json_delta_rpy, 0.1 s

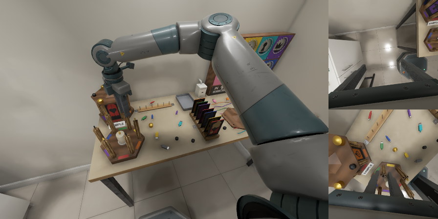R 568 47 151, 0 0 -100, -87 -50 0, 32. L 458 536 295, 0 0 -100, 0 -100 0, 128. Base. Head -16 42. Camera 135 -20 526, 71 -21 -67, -27 -96 0

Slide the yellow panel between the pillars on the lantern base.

{"right": {"position": {"x": -3.8, "y": -10.2, "z": 14.8}, "rotation": {"roll": 0.0, "pitch": 0.0, "yaw": -0.5}}}
